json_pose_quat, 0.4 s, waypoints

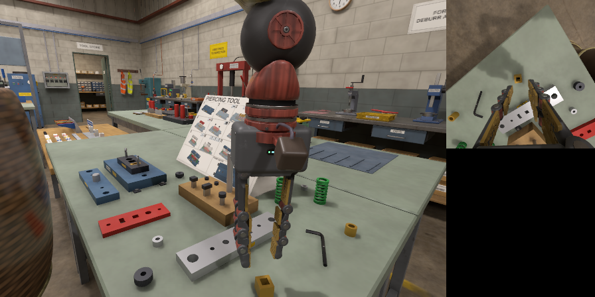R 325 -413 956, 1 1 -100, -63 78 0, 37. Base. Camera 57 -518 1178, 81 53 -26, 55 -83 2
{"arm": {"position": [0.325, -0.413, 0.956], "rotation": [0.006, -0.334, 0.943, 0.001], "gripper": 0.037}, "base": [0.000, 0.000, 0.000]}

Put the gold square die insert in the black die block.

{"arm": {"position": [0.320, -0.429, 0.935], "rotation": [0.002, -0.331, 0.943, -0.003]}}
